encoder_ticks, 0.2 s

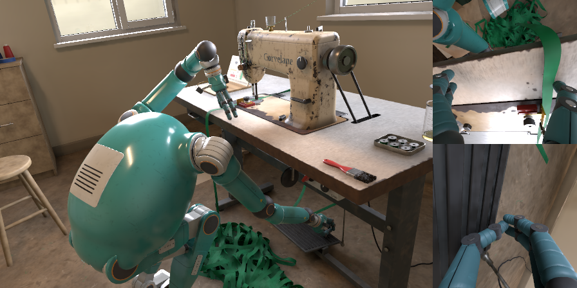R joints 71 22 20 34 1 -16 -3, 735 -390 87, 70 -18 -70, 71 2 70, 0, tips 0 -2 144, 12 5 146, -12 6 146. L joints 168 25 -56 96 112 -103 -10, 360 -136 771, 15 -17 -97, 58 81 -5, 126, tips 0 89 136, 12 -88 138, -12 -88 138. Torso joints 5. Base. Camera -509 -930 1150, 65 65 -40, 67 -73 -11
2859,2294,2279,2440,2059,1869,2018,0,0,-2,144,12,5,146,-12,6,146,3959,2336,1409,3145,3322,872,1938,126,0,89,136,12,-88,138,-12,-88,138,5,0,0,2048

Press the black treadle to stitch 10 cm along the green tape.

2867,2291,2291,2386,2042,1930,2027,0,0,-3,143,12,3,145,-12,5,146,3957,2335,1408,3142,3320,872,1936,126,0,88,136,12,-88,137,-12,-88,138,5,0,0,2048
